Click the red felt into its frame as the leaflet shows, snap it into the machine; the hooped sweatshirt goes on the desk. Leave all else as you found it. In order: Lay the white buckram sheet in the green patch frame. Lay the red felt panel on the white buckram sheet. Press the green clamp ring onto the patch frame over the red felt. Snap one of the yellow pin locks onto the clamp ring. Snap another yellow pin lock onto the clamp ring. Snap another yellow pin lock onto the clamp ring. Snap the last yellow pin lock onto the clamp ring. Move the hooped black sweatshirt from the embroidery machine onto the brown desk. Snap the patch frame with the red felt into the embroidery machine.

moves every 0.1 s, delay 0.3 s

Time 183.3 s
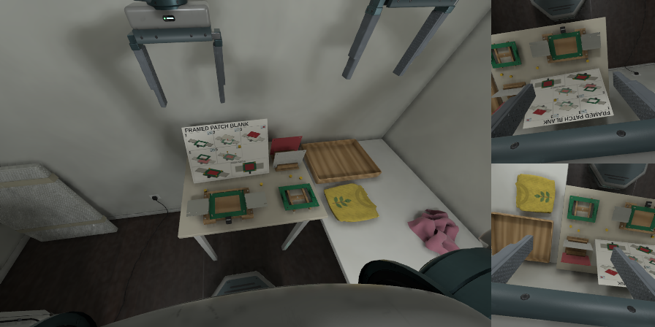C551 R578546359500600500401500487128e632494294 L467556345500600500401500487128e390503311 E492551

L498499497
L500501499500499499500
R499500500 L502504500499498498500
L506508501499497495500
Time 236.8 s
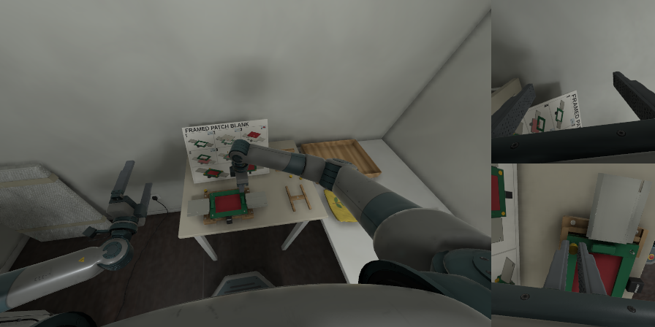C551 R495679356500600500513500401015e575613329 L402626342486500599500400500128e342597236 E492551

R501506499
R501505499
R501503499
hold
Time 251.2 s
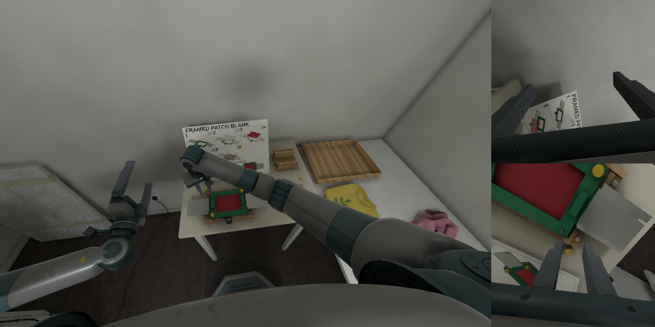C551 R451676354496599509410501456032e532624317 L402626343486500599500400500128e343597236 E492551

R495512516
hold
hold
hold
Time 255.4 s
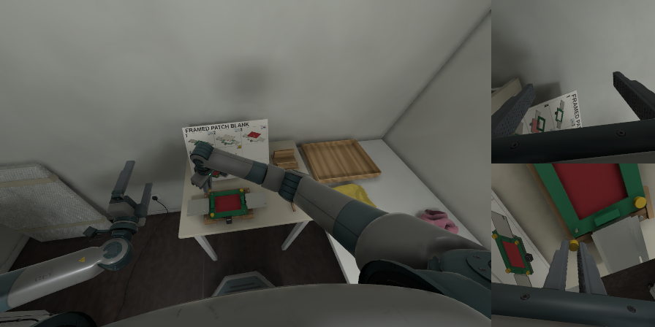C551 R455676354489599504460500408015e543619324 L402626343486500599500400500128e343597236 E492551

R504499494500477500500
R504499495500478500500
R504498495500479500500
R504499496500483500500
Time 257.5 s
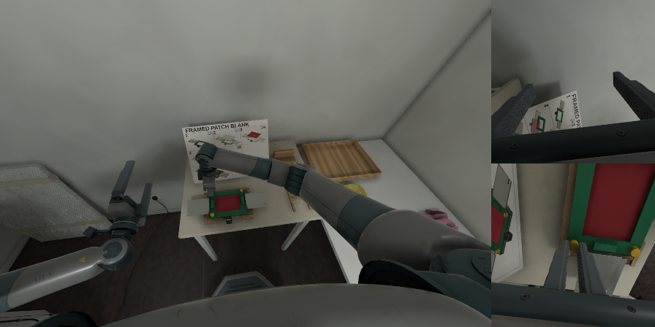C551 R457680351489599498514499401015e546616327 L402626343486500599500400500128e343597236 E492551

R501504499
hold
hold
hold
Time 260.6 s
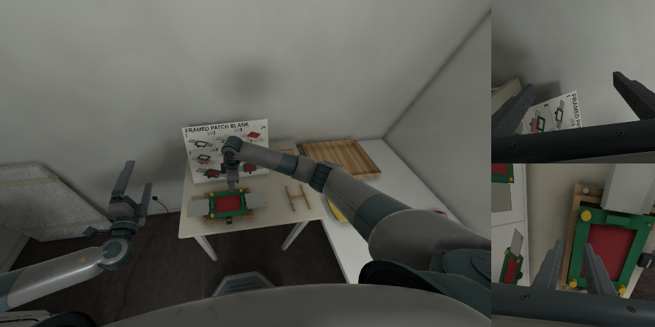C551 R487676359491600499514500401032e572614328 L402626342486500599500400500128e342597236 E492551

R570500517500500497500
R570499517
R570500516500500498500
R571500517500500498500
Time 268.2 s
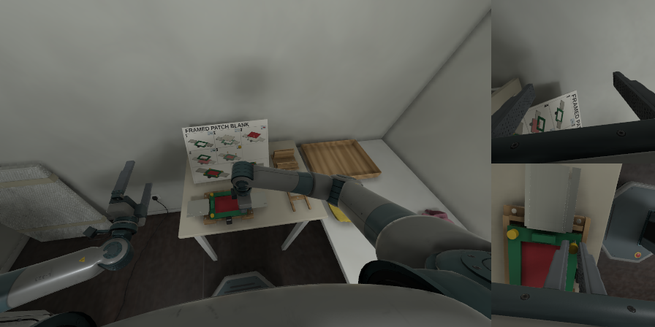C551 R497678330500600500513500401015e581622319 L402626343486500599500400500128e342597236 E492551

R502506499
R501505499
R501505499
R501504499
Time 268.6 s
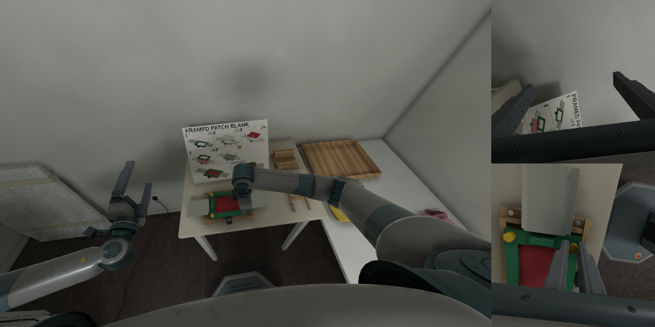C551 R498681330500600500513500401015e581623318 L402626343486500599500400500128e342597236 E492551

hold
hold
hold
hold
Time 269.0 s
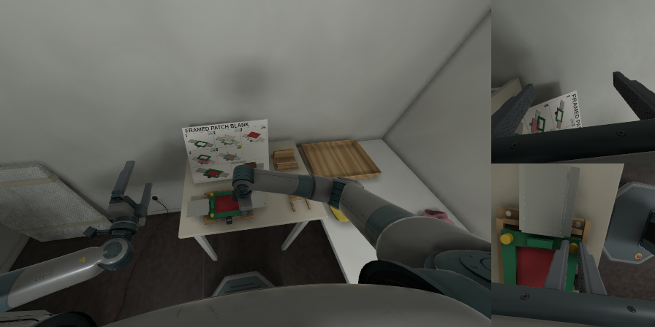C551 R498683330500600500514500401015e581624318 L402626343486500599500400500128e342597236 E492551

hold
hold
R502499500
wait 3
R502501499
R502504499
R501507499
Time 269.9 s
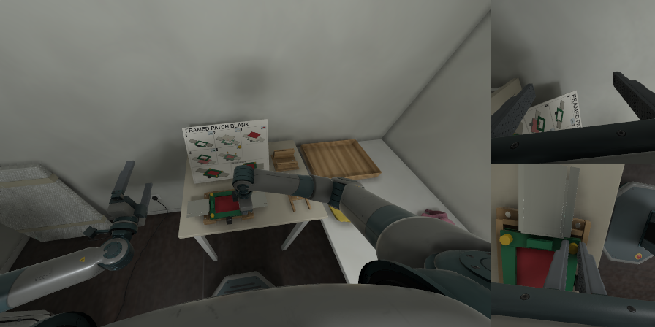C551 R498683330500600500514500401015e582624318 L402626343486500599500400500128e342597236 E492551

R501509499
R501512499
R502515499
R502516499
hold
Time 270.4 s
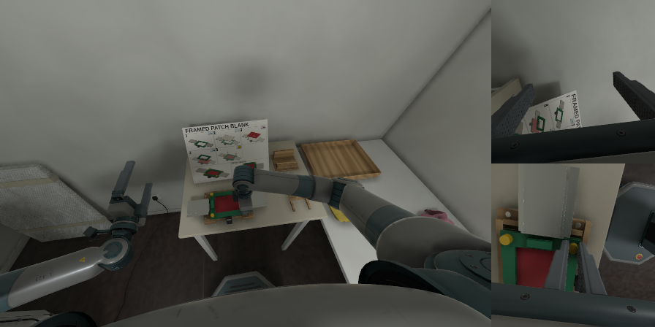C551 R498683331500600501514501401015e581624319 L402626343486500599500400500128e342597237 E492551

hold
R501504500500500500517
R502508499
R502506499500501500500
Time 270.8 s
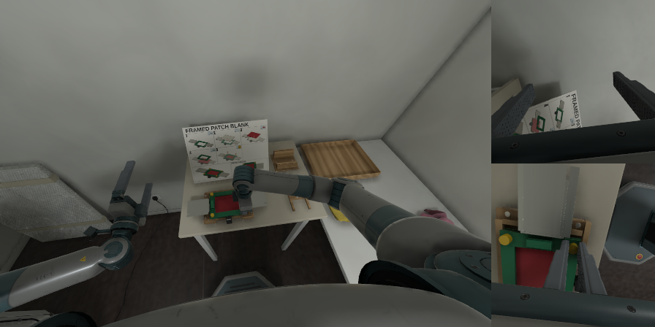C551 R498683331500600501514501401015e581624319 L402626343486500599500400500128e342597237 E492551

R502503500
R502501500
R502498500
R503487501500500500500
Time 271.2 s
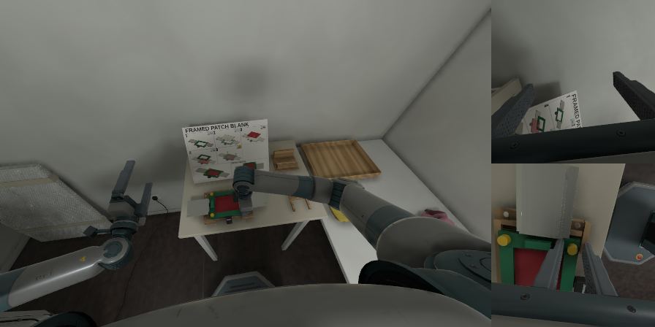C551 R498684330500600501513501401031e582624318 L402626343486500599500400500128e342597237 E492551

R505475502503500500500
R510471503509500502500
R517476504516500502500
R522483505520500503500
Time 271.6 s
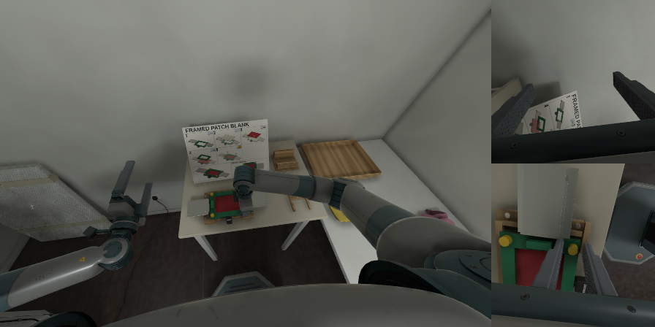C551 R498680330500600501513501401032e582623318 L402626343486500599500400500128e342597236 E492551

R525487507523500503500
R525489508523500503500
R525490508523500504500
R524490508523500504500
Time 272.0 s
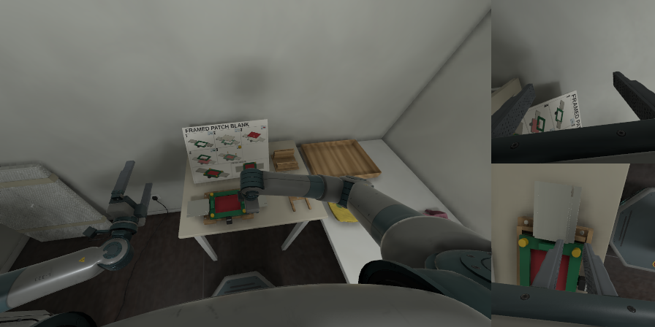C551 R505674332497598522513522403032e590621317 L402626343486500599500400500128e342597236 E492551

R525489507524500504500
R525488507524500503500
R525488507524500503500
R525488506523500503500
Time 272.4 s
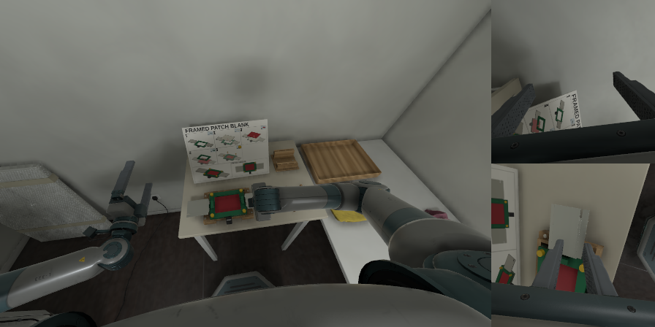C551 R513671335494588547511548413032e601621311 L402626343486500599500400500128e342597236 E492551

R525487506523500503500
R525487506524500503500
R525486506524500504500e527496477
R525486505524500504500e526495478
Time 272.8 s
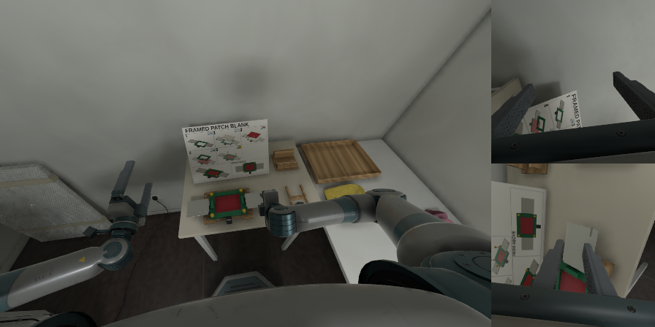C551 R521667338491572569509570429032e610621304 L402626343486500599500400500128e342597236 E492551

R525485505524500504500
R525485504524500503500
R525485504524500503500
R525485503524500503500
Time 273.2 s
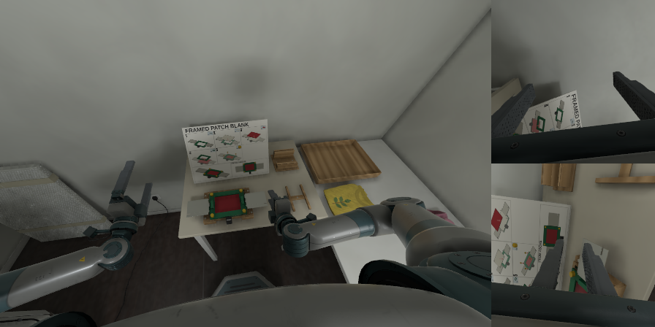C551 R529662340489550586506587450032e619620296 L402626343486500599500400500128e342597236 E492551

R525485503524500503500
R524485502523500503500e513496487
R522487502521500503500
R517489501517500503500
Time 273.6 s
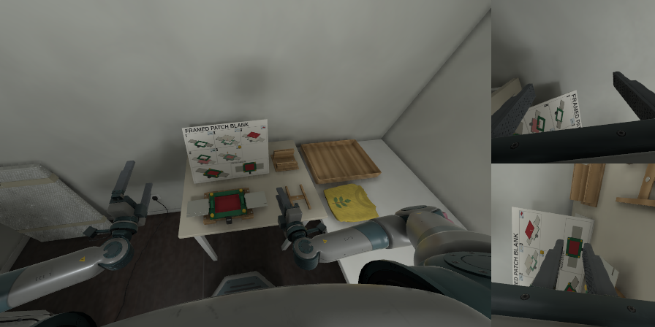C551 R537658341488524596503597476032e626619288 L402626343486500599500400500128e342597236 E492551

R513492500512500502500
R508495499507500501500
hold
hold
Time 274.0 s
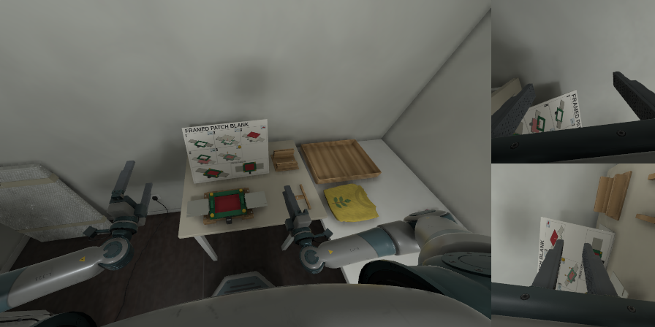C551 R543654342487503599500600497032e629618285 L402626343486500599500400500128e342597236 E492551

hold
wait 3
R499500500
hold
hold
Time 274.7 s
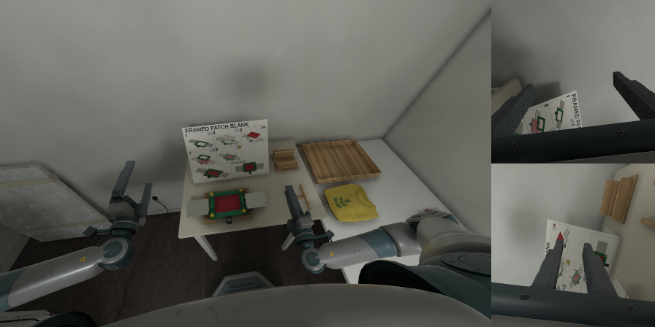C551 R544653342487500599500600500032e629618285 L402626343486500599500400500128e342597236 E492551

R501499499
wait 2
E506499
R500499499 E524495
E551490
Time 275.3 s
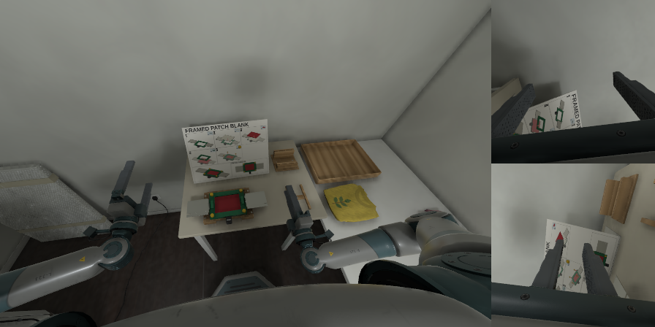C551 R544654342487500599500600500032e629618285 L402626343486500599500400500128e342597237 E492551

E581483
E610477
E634472
E652469
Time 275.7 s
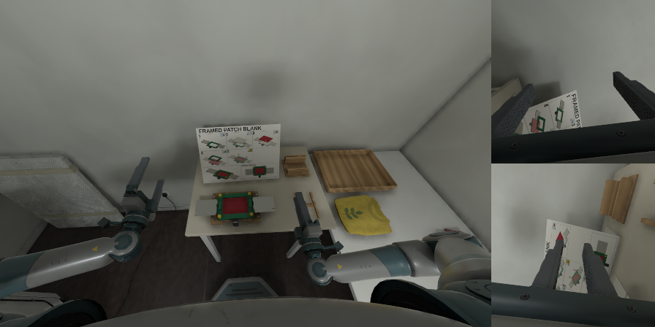C549 R562654332505500600500600500032e636619261 L423627358504500600500400500128e345598263 E502549

E662467
E663467
E656468
E642471
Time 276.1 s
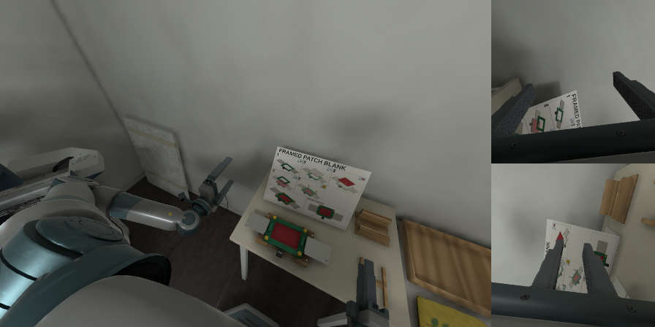C541 R609657274562500579500600500032e628621174 L510629376561500579500400500128e392600344 E538541

E620475
E592481
E559488
hold
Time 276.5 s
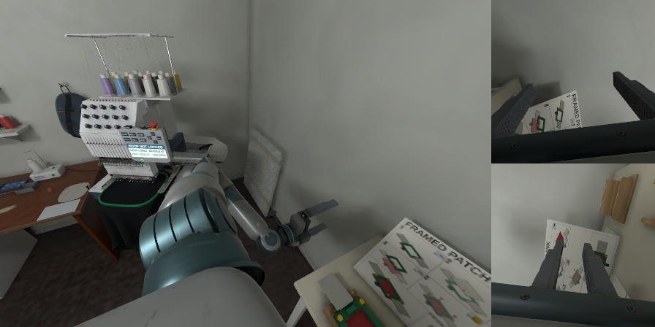C534 R614659198596500527500600500032e569624106 L595632339596500527500400500128e481603383 E574534

hold
hold
hold
hold
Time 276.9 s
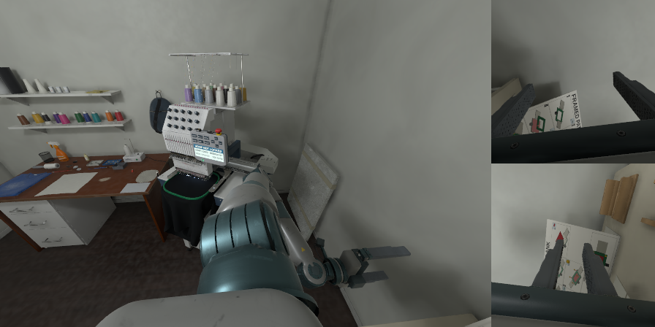C531 R605660175600500507500600500032e543625094 L615633317600500508500400500128e512604383 E586532

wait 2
B496498501
B485492504
B471484509
B460477512
B455474513
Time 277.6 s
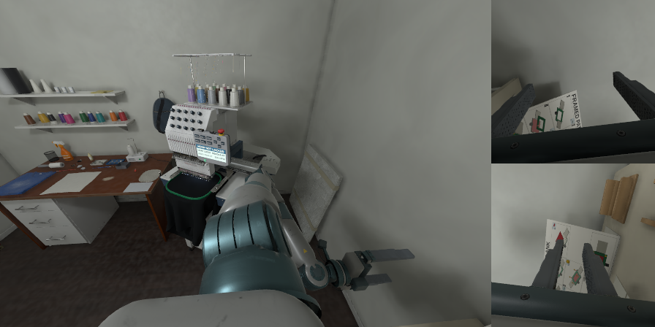C531 R605661175600501506499600500032e541625092 L615633316600500507500400500128e510604382 E586532

B455474513
B462478512
B473485509
B488493504
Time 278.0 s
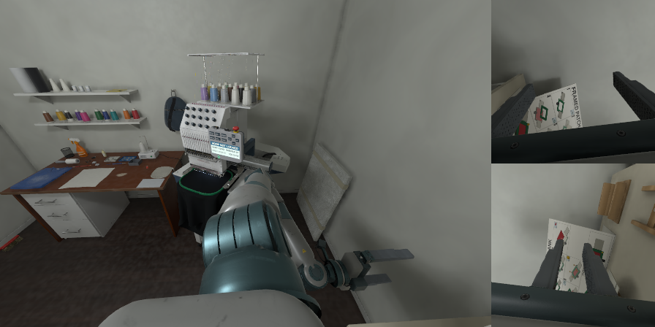C531 R605660175600500506500600500032e544625094 L615632317600500507500400500128e514604384 E586532

B495501505
B491509512
B481516522
B471522531
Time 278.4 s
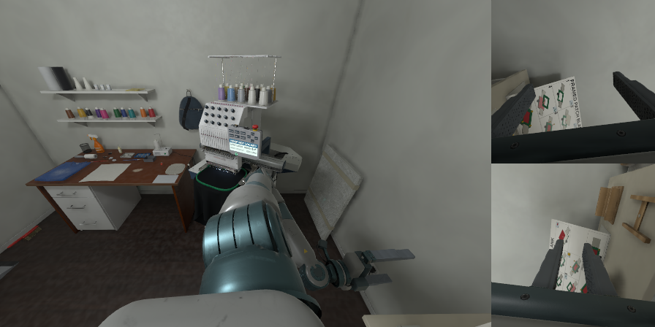C531 R606660176600500506500600500032e545625096 L616632317600500507500400500128e514604385 E586532

B462527540
B456532548
B451535553
B448537557
